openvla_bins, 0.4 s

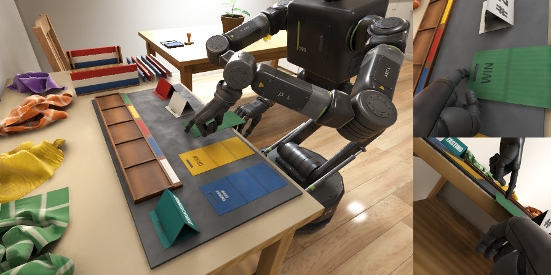R 128 -11 877, -39 88 27, -69 -8 -72, 34, tips 15 22 125, 21 72 126, 4 72 125, -12 72 122, -28 74 109. L 28 2 701, 21 84 49, 92 0 -40, 0, tips 26 -83 87, 24 -142 97, 5 -40 64, -10 -38 58, -21 -38 54. Base. Camera 1162, 2 -81 -58

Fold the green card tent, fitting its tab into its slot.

128 128 128 128 128 128 92 128 128 128 128 128 128 128 128 128 128 128 128 128 128 128 138 127 112 127 156 150 0 128 128 128 130 126 127 128 128 128 128 128 128 128 128 128 128 128 128
